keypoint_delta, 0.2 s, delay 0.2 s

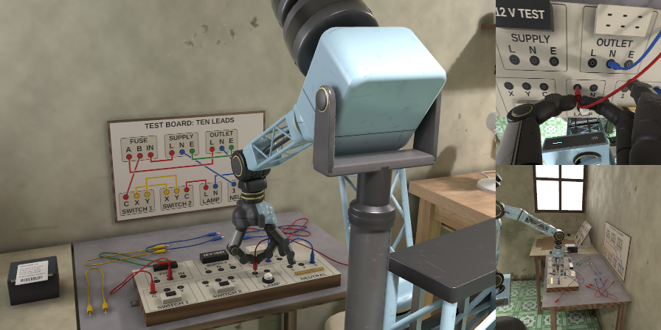R 20 619 1217, 5 100 -2, 94 -4 35, 4, tips 0 -15 158, 30 94 176, 0 12 161, -30 94 176. Camera 1519, 0 27 96, 100 0 0

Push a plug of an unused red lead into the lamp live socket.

R500503500504500501496500498t500512492i500500500m500479486r500500500
